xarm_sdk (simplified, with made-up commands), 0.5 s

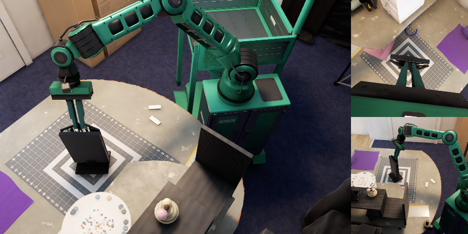R 490 -748 152, 36 -4 -93, -11 -99 0, 13. Camera 1112 -506 1044, -56 10 -82, 14 99 2
arm.set_servo_cartesian([489.7, -748.4, 152.2, 179.9, -21.4, -6.5])
arm.set_gripper_position(85)

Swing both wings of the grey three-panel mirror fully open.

arm.set_servo_cartesian([473.4, -746.8, 133.3, 179.9, -21.3, -6.5])
arm.set_gripper_position(350)
